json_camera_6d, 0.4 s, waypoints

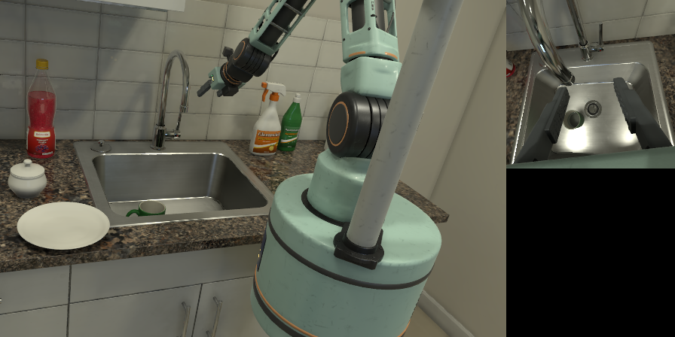R -125 -214 1378, -53 27 80, 82 -8 57, 53. Camera 1585, 19 -89 -41
{"arm": {"position": [-0.125, -0.214, 1.378], "rotation": [-0.217, -0.961, 0.174, 0.819, -0.082, 0.568], "gripper": 0.053}}

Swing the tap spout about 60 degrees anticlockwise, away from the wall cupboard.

{"arm": {"position": [-0.184, -0.223, 1.384], "rotation": [-0.128, -0.974, 0.188, 0.881, -0.025, 0.472], "gripper": 0.053}}
